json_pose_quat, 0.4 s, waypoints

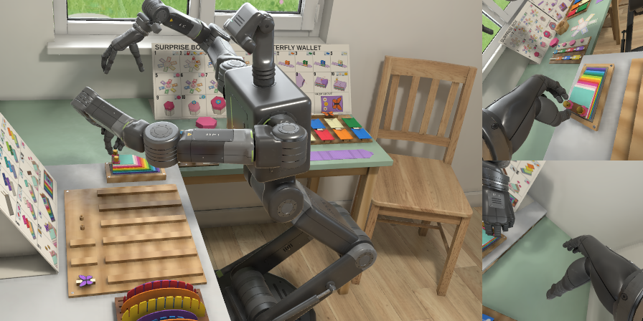R 368 -430 254, 0 0 -100, 100 0 0, 96, tips 15 -12 123, 21 106 124, 4 106 125, -13 107 122, -28 104 102. L 436 -209 81, -1 -1 -100, 72 69 -1, 20, tips 15 -29 124, 24 -64 125, 6 -64 125, -10 -40 66, -22 -39 59. Base. Camera 711 1493 1060, -33 -80 -50, -94 33 10
{"right": {"position": [0.368, -0.430, 0.254], "rotation": [0.002, -0.707, -0.707, 0.000], "gripper": 0.096, "thumb": [0.015, -0.012, 0.123], "index": [0.021, 0.106, 0.124], "middle": [0.004, 0.106, 0.125], "ring": [-0.013, 0.107, 0.122], "little": [-0.028, 0.104, 0.102]}, "left": {"position": [0.436, -0.209, 0.081], "rotation": [0.001, -0.394, -0.919, 0.007], "gripper": 0.020, "thumb": [0.015, -0.029, 0.124], "index": [0.024, -0.064, 0.125], "middle": [0.006, -0.064, 0.125], "ring": [-0.010, -0.040, 0.066], "little": [-0.022, -0.039, 0.059]}, "base": [0.000, 0.000, 0.000]}

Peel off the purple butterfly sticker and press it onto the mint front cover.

{"right": {"position": [0.368, -0.429, 0.255], "rotation": [0.001, -0.707, -0.707, 0.000]}, "left": {"position": [0.457, -0.135, 0.091], "rotation": [0.000, -0.338, -0.941, 0.006], "gripper": 0.022, "thumb": [0.015, -0.027, 0.124], "index": [0.024, -0.067, 0.125], "middle": [0.006, -0.067, 0.125], "little": [-0.021, -0.039, 0.059]}}
